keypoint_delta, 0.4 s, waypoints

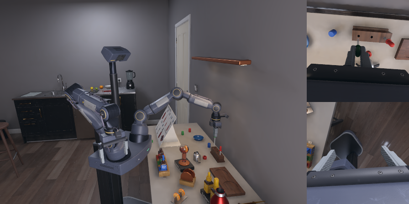R -205 479 806, 0 100 0, -81 0 -58, 110. L 456 643 1342, 0 100 0, 7 0 -100, 11. Base. Camera 808, -1 26 97, 100 4 0

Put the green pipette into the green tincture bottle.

R500500500 L430442499498500505500500496 B500500500
